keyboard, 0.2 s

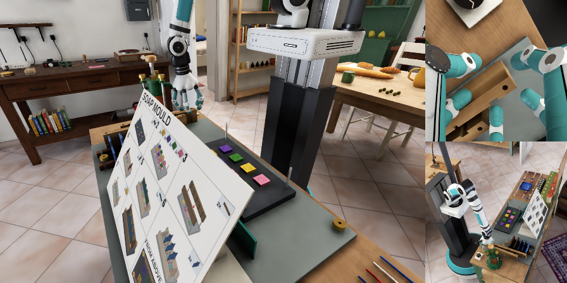R -98 357 889, 14 99 6, 50 -2 -87, 61, tips 0 -39 146, 37 -12 147, 23 31 146, -23 31 147, -37 -12 146. Base. Camera 441, 0 52 86, 100 0 0

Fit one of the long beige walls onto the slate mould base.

> f12
